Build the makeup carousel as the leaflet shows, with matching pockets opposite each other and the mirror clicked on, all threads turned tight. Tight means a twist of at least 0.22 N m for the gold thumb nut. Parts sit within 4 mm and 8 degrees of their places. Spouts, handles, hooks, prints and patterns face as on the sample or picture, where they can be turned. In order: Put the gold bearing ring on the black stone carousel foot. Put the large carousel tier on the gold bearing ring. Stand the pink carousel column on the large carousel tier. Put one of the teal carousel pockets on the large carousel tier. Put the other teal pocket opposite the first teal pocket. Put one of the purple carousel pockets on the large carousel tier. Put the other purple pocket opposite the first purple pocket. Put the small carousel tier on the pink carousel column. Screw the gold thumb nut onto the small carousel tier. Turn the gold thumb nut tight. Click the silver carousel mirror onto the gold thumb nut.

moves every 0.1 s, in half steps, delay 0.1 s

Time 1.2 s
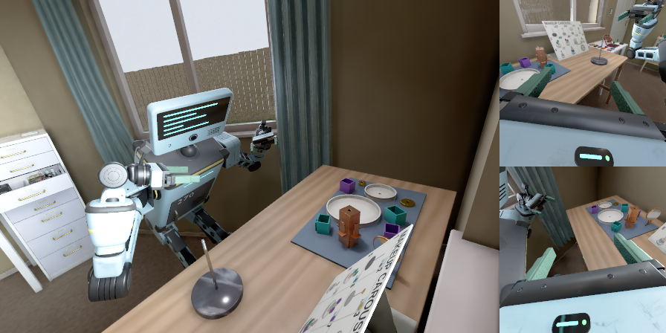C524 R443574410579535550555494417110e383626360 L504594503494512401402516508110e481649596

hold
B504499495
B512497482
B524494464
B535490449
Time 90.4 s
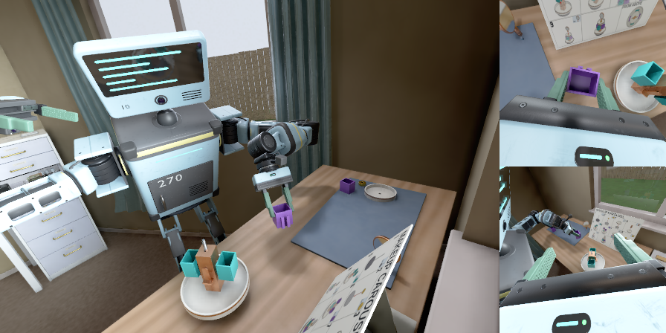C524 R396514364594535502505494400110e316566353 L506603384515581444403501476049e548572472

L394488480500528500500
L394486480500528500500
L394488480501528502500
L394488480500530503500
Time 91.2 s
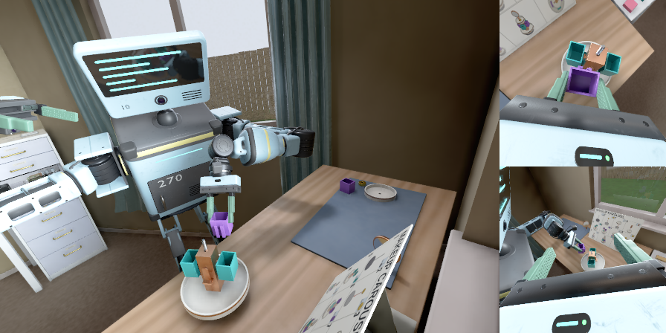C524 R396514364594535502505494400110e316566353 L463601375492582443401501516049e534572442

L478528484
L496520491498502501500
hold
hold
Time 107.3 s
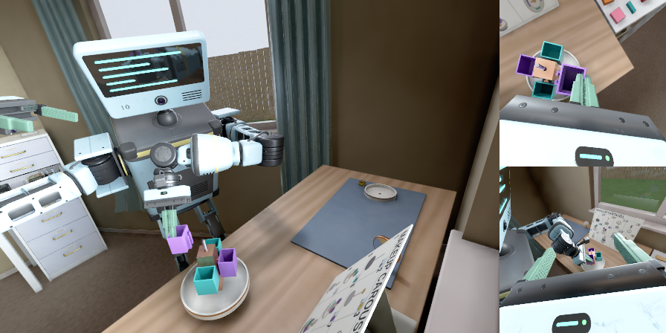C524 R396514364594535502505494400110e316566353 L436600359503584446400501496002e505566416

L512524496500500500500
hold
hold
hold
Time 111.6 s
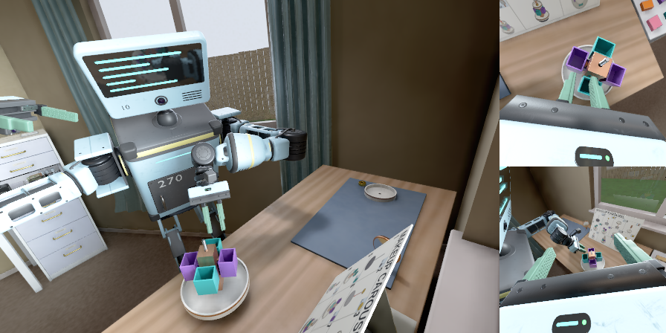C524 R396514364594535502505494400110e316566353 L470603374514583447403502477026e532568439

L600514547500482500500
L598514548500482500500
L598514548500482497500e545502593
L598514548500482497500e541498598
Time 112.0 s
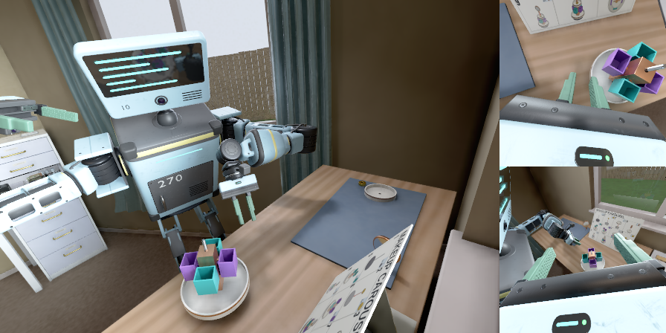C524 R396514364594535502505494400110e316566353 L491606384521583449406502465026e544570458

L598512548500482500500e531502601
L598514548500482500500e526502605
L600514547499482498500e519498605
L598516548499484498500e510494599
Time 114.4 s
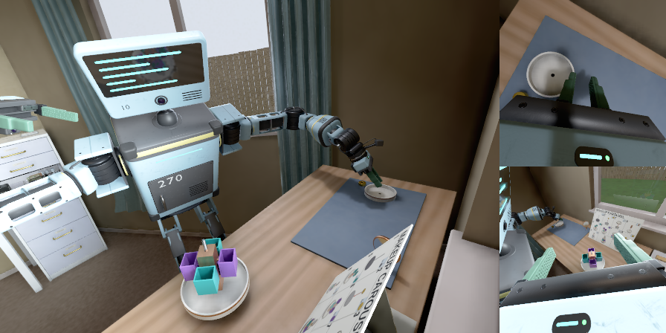C524 R396514364594535502505494400110e316566353 L616625446552582475456501410026e544567522

L504522502
L502504499500500500500
hold
hold
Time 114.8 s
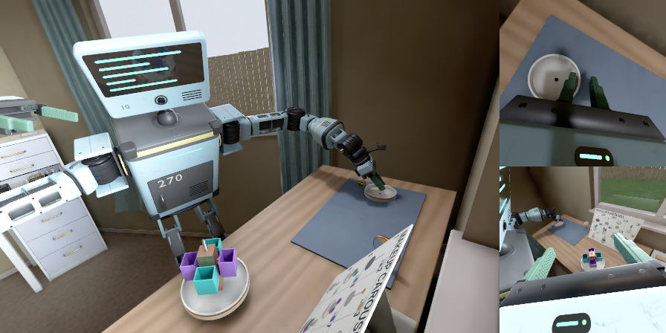C524 R396514364594535502505494400110e316566353 L617629447553581476457501410026e544567521

hold
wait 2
L498518501
L498538501
L498550501
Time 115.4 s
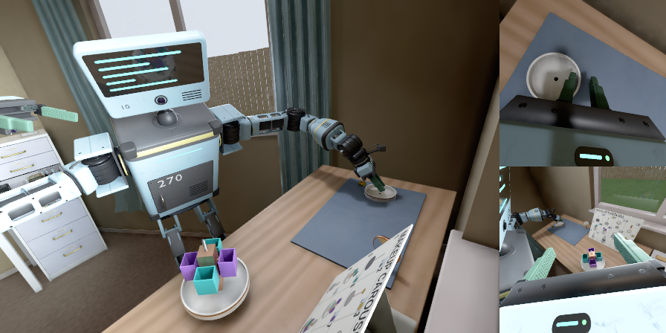C524 R396514364594535502505494400110e316566353 L617633447553581476457501410026e545568521

L500552500
L500546500
L500536500
L500520500
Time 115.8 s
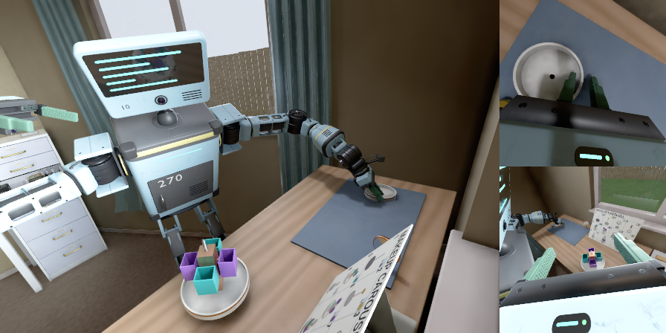C524 R396514364594535502505494400110e316566353 L617643447553581476457501410026e545570518

hold
hold
L500498500500500500494
hold
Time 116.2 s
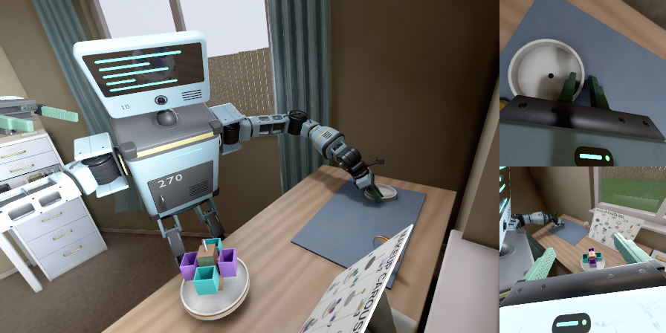C524 R396514364594535502505494400110e316566353 L617644447553581476457501410020e545571518

L500500500500500500494
hold
L500500500500500500495
hold
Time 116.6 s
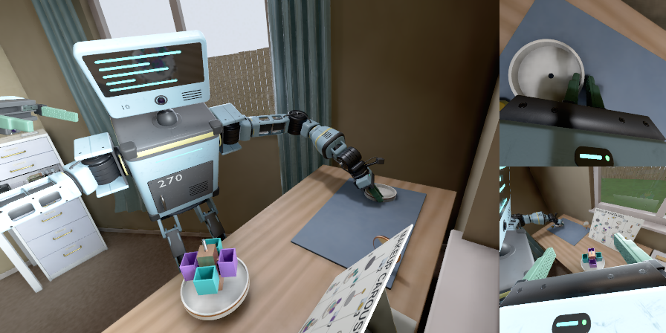C524 R396514364594535502505494400110e316566353 L617644447553581476457501410009e545571518

L500500500500500500497
hold
hold
hold
L501500502500500500497
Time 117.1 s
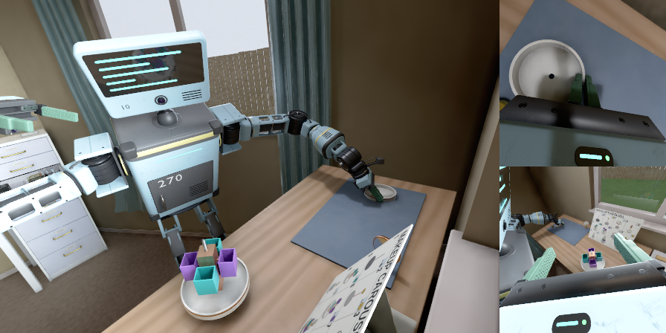C524 R396514364594535502505494400110e316566353 L617644447553581476457501410006e545571518

L501500502500500500521
hold
L500500500
hold
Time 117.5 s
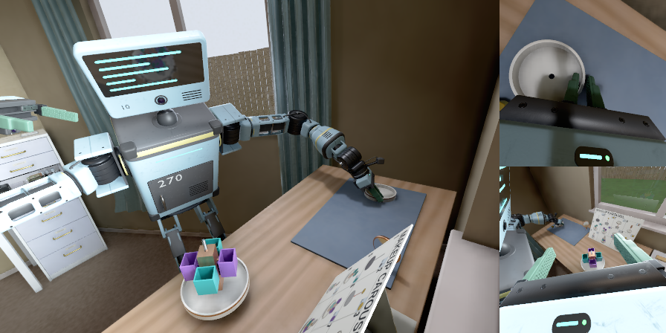C524 R396514364594535502505494400110e316566353 L617644447553581476457501410027e545571518

L499496498
L500482500
L500466500
L500454500
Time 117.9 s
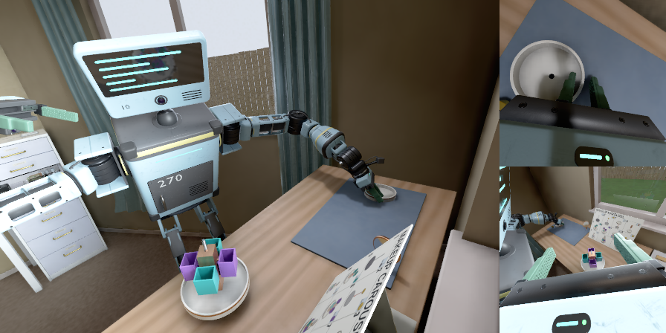C524 R396514364594535502505494400110e316566353 L617641447553581476457501410027e545569519

L500450500
L500454500
L500466500
L500482500
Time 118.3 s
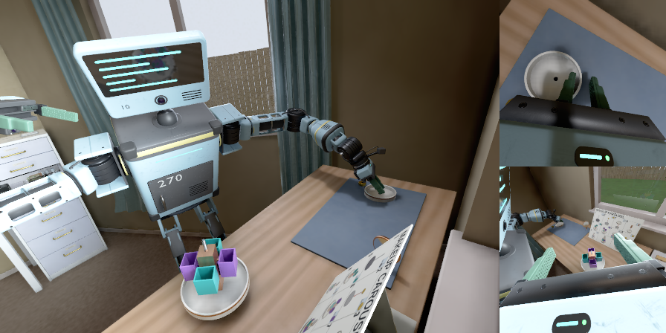C524 R396514364594535502505494400110e316566353 L617631447553581476457501410027e544567521

hold
hold
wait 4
L499516498
L499534498
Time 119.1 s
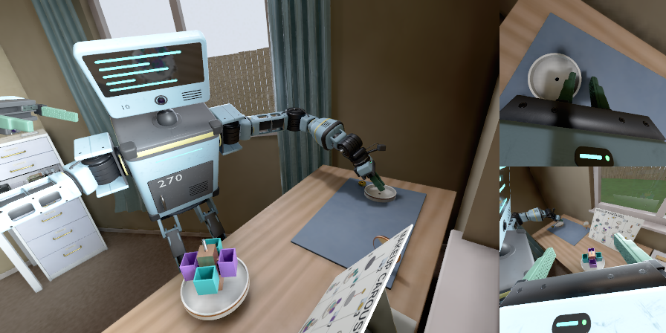C524 R396514364594535502505494400110e316566353 L617630447553581476457500410027e544567521

L500548500
L500552500
L500546500
L500534500
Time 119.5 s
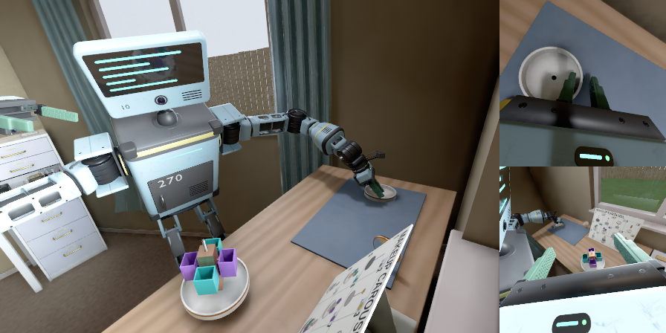C524 R396514364594535502505494400110e316566353 L617640447553581476457501410027e545570519

L500518500
L500506500
hold
L500500500500500500494
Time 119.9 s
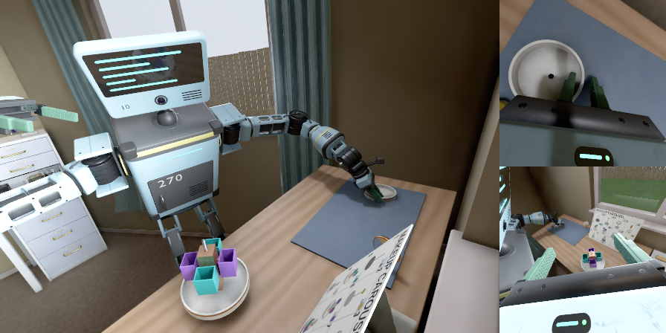C524 R396514364594535502505494400110e316566353 L617644447553581476457501410027e545571518

hold
L500498500500500500494
hold
L500500500500500500494
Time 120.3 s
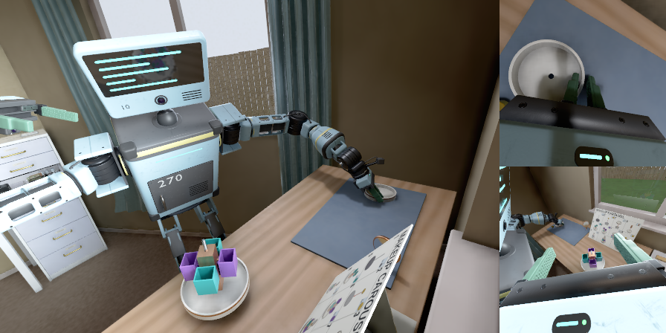C524 R396514364594535502505494400110e316566353 L617643447553581476457501410016e545571518

hold
L500500500500500500497
hold
L500500500500500500497
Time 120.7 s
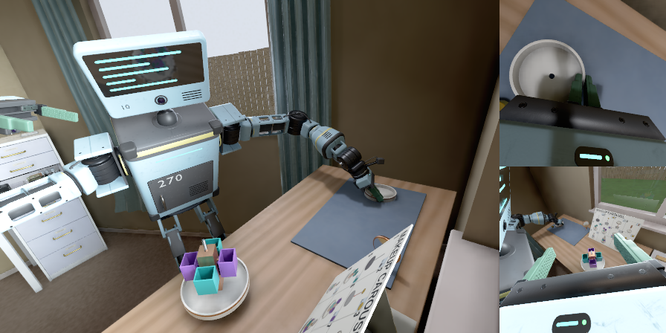C524 R396514364594535502505494400110e316566353 L617643447553581476457501410006e545571518

hold
hold
L500500500500500500504
hold
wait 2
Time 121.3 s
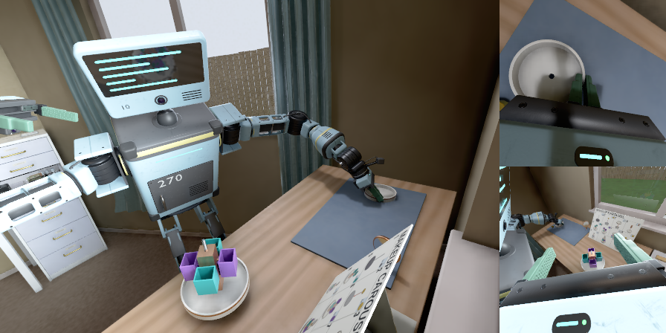C524 R396514364594535502505494400110e316566353 L617643447553581475457500410005e545571518

hold
L500478500
L496454498
L476436487502504499500
L449434473502510499500
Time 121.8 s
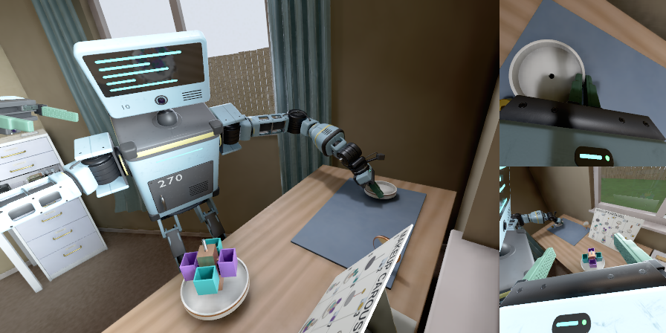C524 R396514364594535502505494400110e316566353 L615636446552582475456501410005e545569521

L425446460500516500500
L411464455500518500500
L405474453500520500500
L402474450500520500500
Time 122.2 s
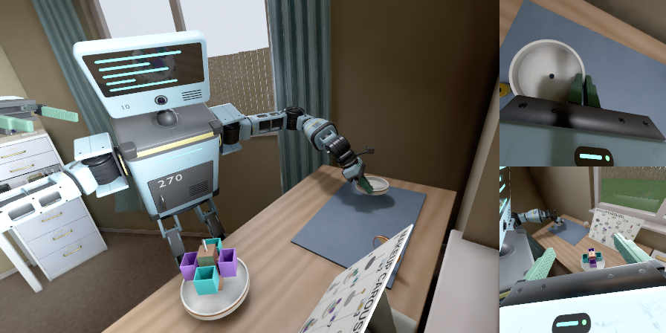C524 R396514364594535502505494400110e316566353 L597627437549581469445501416005e543566524

L402474450500520500500
L402474450500520500500
L403474451500520500500
L404474448500520500500e513498476
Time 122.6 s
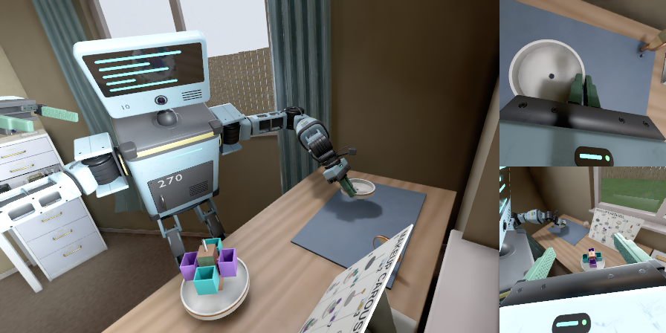C524 R396514364594535502505494400110e316566353 L576621426544581462434501425005e544566523

L402474450500520500500
L405472450500520500500
L402476452501520502500
L403474451500518500500
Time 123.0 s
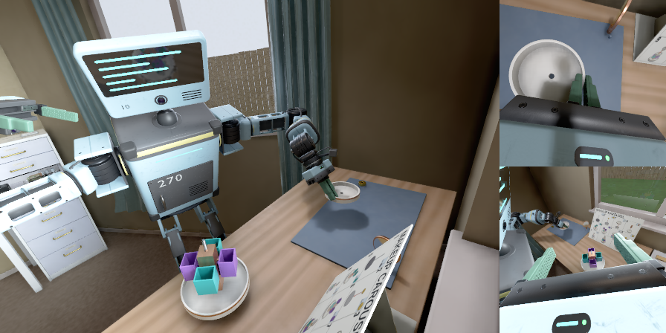C524 R396514364594535502505494400110e316566353 L555616415538582456424500435005e547567515

L403472451500518500500
L403472451500520500500e514502431
L403472451500520500500e514500426
L403474451500520500500e509502417
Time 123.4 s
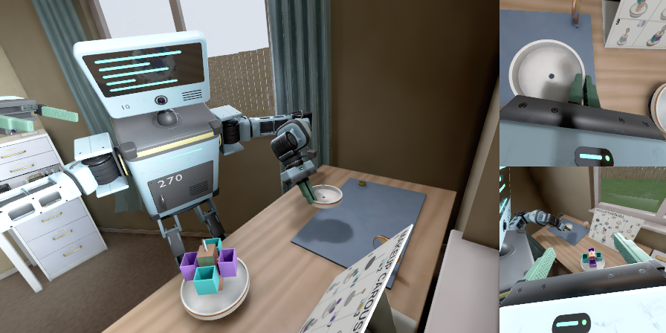C524 R396514364594535502505494400110e316566353 L534610404531582451415500447005e550568501

L403474451502520499500e506500409
L403474451502520499500e502498403
L402472452500520500500e494498403
L402472452500520500500e489494402
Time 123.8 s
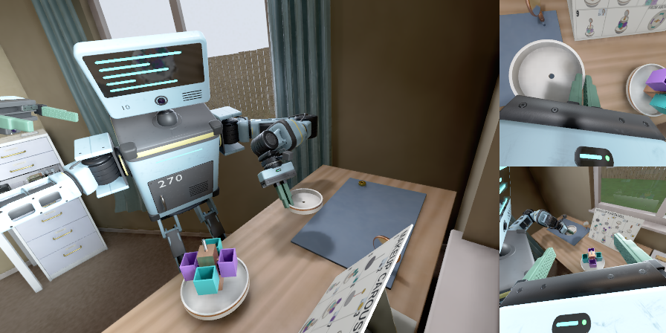C524 R396515364594535502505494400110e316566353 L513604394524582448409501460005e550568481

L402474452500518500500e485490400
L403476454500518500500e478488400
L403472451499520498500e468484400
L403470451499520498500
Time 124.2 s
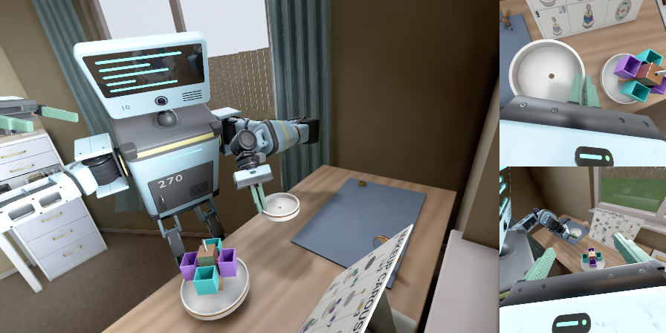C524 R396514364594535502505494400110e316566353 L492599383517582445404501473005e544565459

L403474454500520500500
L403474454500520500500
L402472452500520500500
L402472452500518500500e441476422
